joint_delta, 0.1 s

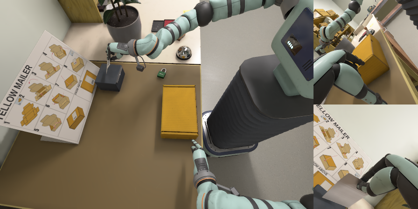R joints 67 27 -47 62 7 -67 94, 751 -172 192, 64 -18 -74, 72 -20 67, 0, tips 12 33 104, 15 41 105, 5 38 52. L joints 30 49 -13 86 136 -101 -39, 457 250 80, 1 -31 -95, -3 95 -31, 60, tips 13 11 103, 13 -88 104, 5 -37 62. Torso joints 318. Base. Camera 568 319 680, 1 -44 -90, -99 12 -7

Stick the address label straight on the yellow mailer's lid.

R498502501506501497500501t501506498i501491496m500500500 L500500500501500500500501t500500500i500498499m500500500 B500500500
